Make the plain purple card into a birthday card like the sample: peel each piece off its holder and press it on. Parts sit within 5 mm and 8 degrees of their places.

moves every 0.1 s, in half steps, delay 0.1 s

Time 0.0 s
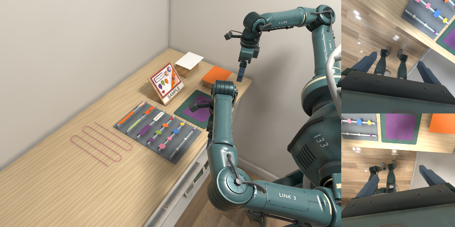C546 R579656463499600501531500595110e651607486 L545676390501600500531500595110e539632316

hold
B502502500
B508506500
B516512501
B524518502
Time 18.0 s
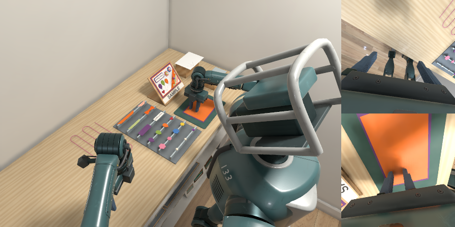C546 R539729482499600495582498443026e610675460 L470676337501600500529500596110e472635264

R537510550
R516518521503500498500
hold
hold
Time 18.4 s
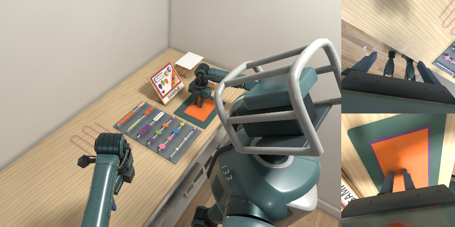C546 R545730490502600499582498443026e612674459 L471676337501600500529500596110e472635264

R500498500
R505490504500500500500
R525490537506500503500
R545496564514500504500
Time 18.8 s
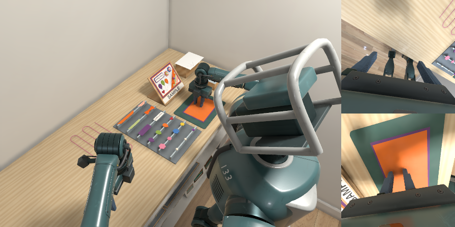C546 R546729492502600499582498443026e612674459 L470676337501600500529500596110e472635264

R537510550
R513516520
R499514503497500495500
R498508501493500492500
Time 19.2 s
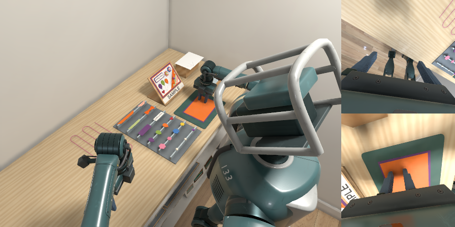C546 R552730500500600504582502443026e615676457 L471676337501600500529500596110e472635264

R498508501488500500500
R500508500486502508500
R500508500492502511500
R498506501501500511500
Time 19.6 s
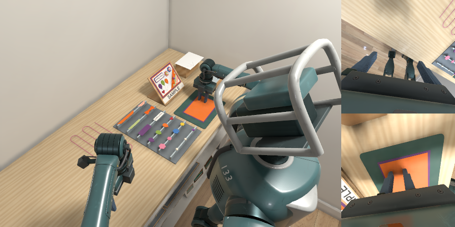C546 R552730500499600496582499443026e613675458 L471676337501600500529500596110e472635264

R500498500504500507500
R504492495
R529490477
R552496462
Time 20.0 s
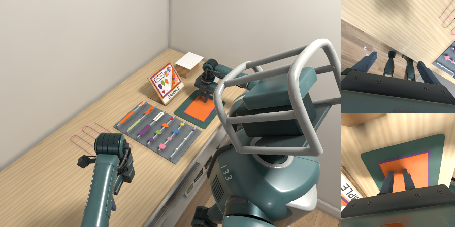C546 R553729499495600498582503443026e615677456 L470676337501600500528500596110e472635264

R544508469
R516516487
R499514498508500493500
R497510499513500490500
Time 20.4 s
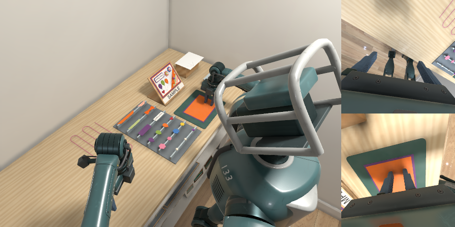C546 R560730494496600499582503443027e622680450 L471676337501600500529500596110e472635264

R497508499510500492500
R498508501503500498500
hold
hold
R500488500
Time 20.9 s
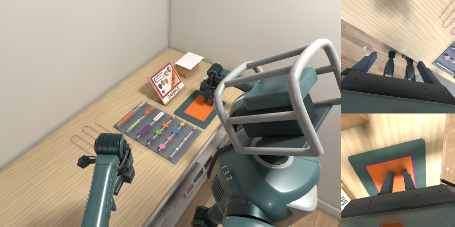C546 R560730494500600505582503443026e622679450 L471676337501600500529500596110e472635264

R497464504500500500524
R494438522
R489426543
R484428566503500505500
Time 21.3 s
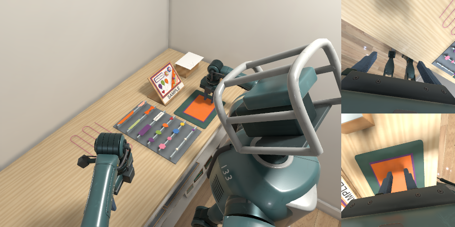C546 R559723496500600505582503443036e621677452 L471676337501600500529500596110e472635264

R478436581506500510500
R475450591513500520500
R470462602518500529500
R468474607520500532500
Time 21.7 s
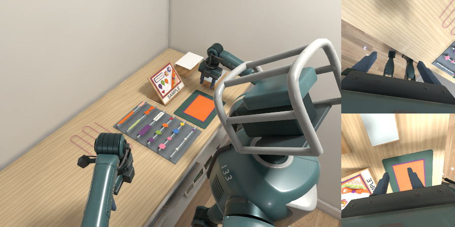C546 R555710512492599509582512443050e615672458 L470676337501600500529500596110e472635264

R465480611521500534500
R470482606520500532500
R473482595518500529500
R478486572516500521500
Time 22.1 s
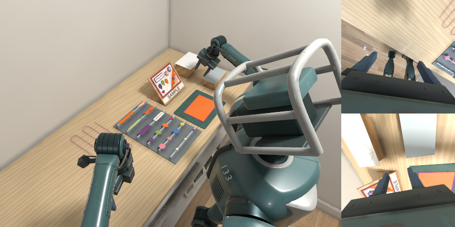C546 R548705534470593522576537447050e609669462 L470676337501600500529500596110e472635264

R487492546510500515500
R494498522507500508500
R498500508
hold
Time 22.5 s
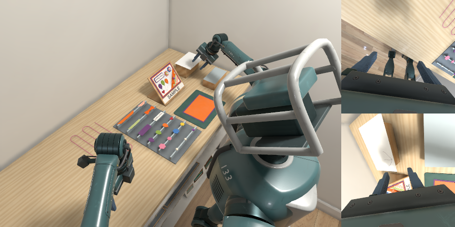C546 R545703544459587528571550450050e605666465 L470676337501600500529500596110e472635264

hold
hold
R490516506
R479532512
R472540516
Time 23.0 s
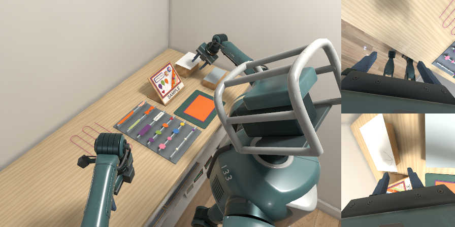C546 R544704545459587529571550450050e605666465 L471676337501600500529500596110e472635264

R470542517498500501500e469480515
R471536518e462488514
R475520521e460496511
R477506520e461500508
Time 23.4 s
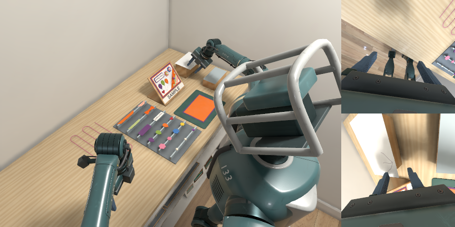C546 R538713548459587528571550450050e598662468 L471676337501600500529500596110e472635264

R479494516502500499500
R480482513502500499463
R488476507
R497476502
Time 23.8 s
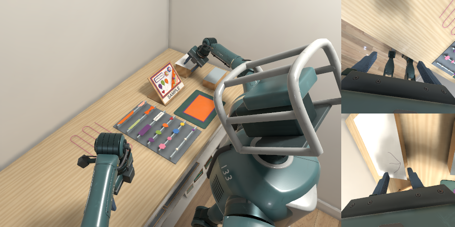C546 R533712552459587529571550450047e591663469 L470676337501600500529500596110e472635264

R500484500
hold
hold
R500502500500500500487
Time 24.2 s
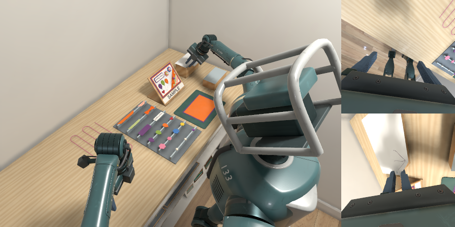C546 R533708552459587529571550450013e590661470 L471676337501600500529500596110e472635264

hold
hold
hold
hold
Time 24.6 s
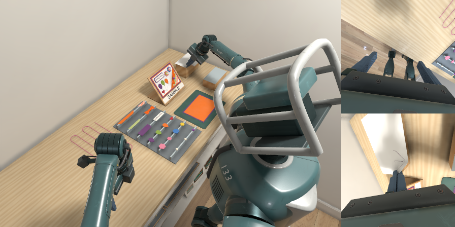C546 R533708552459587529571550450000e591661470 L470676337501600500529500596110e472635264

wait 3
R503498501
hold
hold
R506482503
R508466507
R513458511
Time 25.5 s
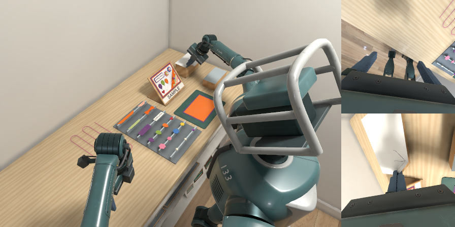C546 R533708552459587528571550450000e590661470 L470676337501600500528500596110e472635264

R514466513
R512466509
R510460506
R512450505
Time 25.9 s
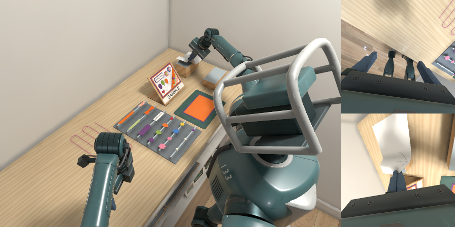C546 R535700555458586528571550450000e588659470 L470676337501600500529500596110e472635264

R515440503
R519426501
R520424496
R522450490500502500500
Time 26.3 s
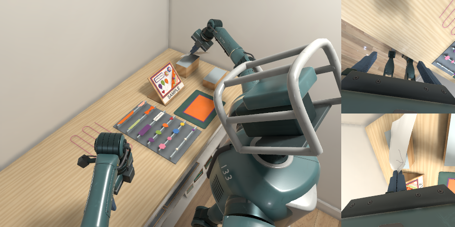C546 R538688555459587528571550450000e587655471 L471676337501600500529500596110e472635264

R517478481502500499500
R516494475500498500500e568416487
R517496470498500501500
R526496472
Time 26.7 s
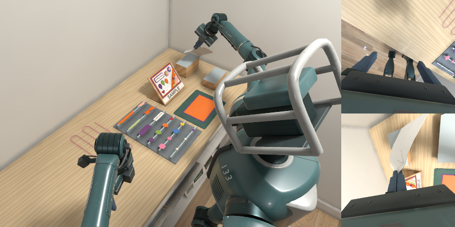C546 R541681552459586529571550451000e597645469 L471676337501600500529500596110e472635264

R526496472
R531498457498500501500
R543504437497500499500
R546508417
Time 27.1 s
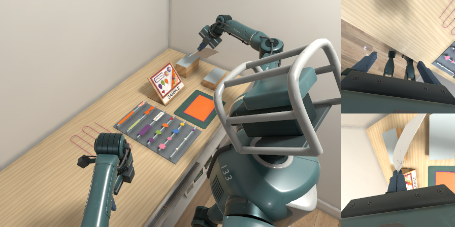C546 R546680546459586530571551451000e607630464 L470676337501600500529500596110e472635264

R531514400498500501500
R507520393
R481524392497502499500
R461524396
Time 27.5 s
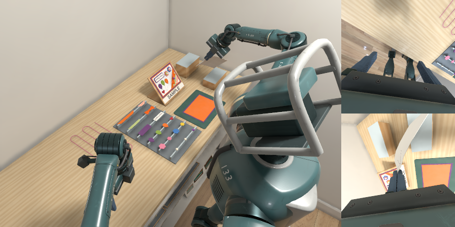C546 R553682526459586529571551450000e620617452 L471676337501600500529500596110e472635264

R451524399
R449524400
R452526401
R461534405498500501500
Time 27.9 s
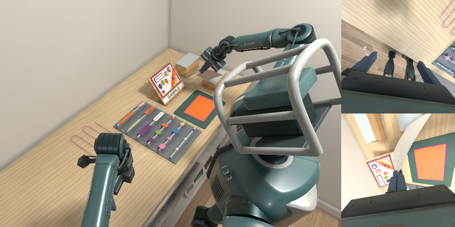C546 R544687505460587529571550450000e618606446 L471676337501600500529500596110e472635264

R481546417500502500500
R500552434e424446492
R507546450498500501500e458478503
R509538463e521524513
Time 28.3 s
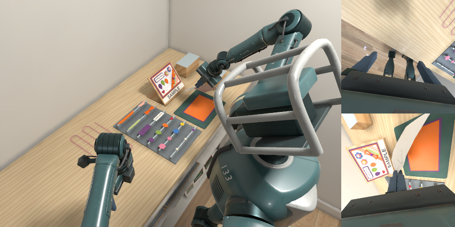C546 R539696487460587530571550450000e604594443 L470676337501600500529500596110e472635264

R509534467e556550519
R509538467498500501500e560562522
R513552461
R517566456499498498500
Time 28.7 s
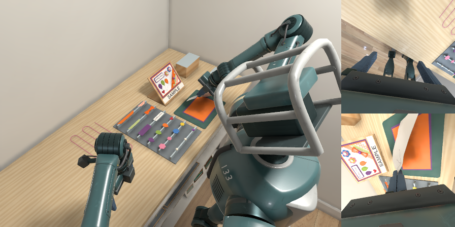C546 R541704480459586529570550449000e612602447 L471676337501600500529500596110e472635264

R518572458
R515568462
R511550471
R508532482
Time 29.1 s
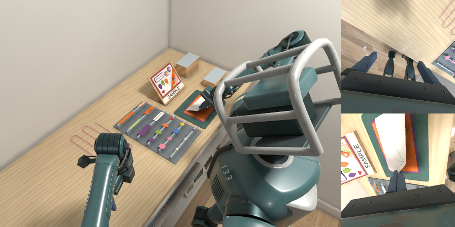C546 R545718472459587529570550449000e621618452 L471676337501600500529500596110e472635263

R504516491
hold
hold
hold
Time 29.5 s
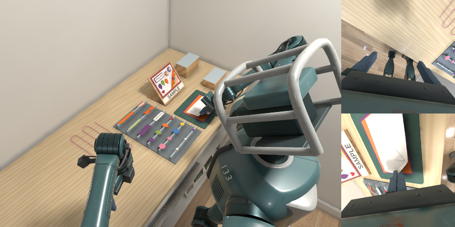C546 R546723469459587529570550449000e622622453 L470676337501600500528500596110e472635263

hold
R497500504499498503500
R493500508497494504500
R493498508
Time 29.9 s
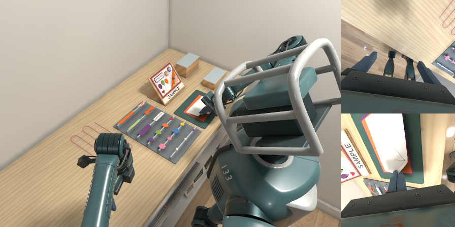C546 R546723470458586528571550450000e622622453 L470676337501600500529500596110e472635264

R494498506498496501500
R497500502
hold
hold
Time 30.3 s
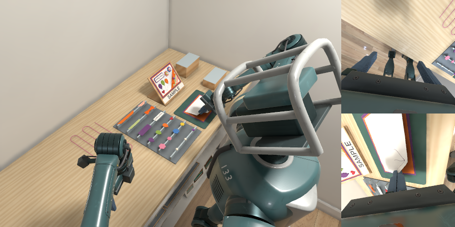C546 R545723471457586526572550451000e621621454 L470676337501600500529500596110e472635264

hold
hold
R498508501
R497516499
R497520499
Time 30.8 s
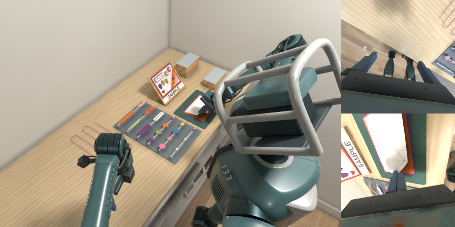C546 R545723471457586526572550451000e620622454 L471676337501600500529500596110e472635264

R500518500500498500500
R500510500
R502504499499500498510
R504500503493502488509
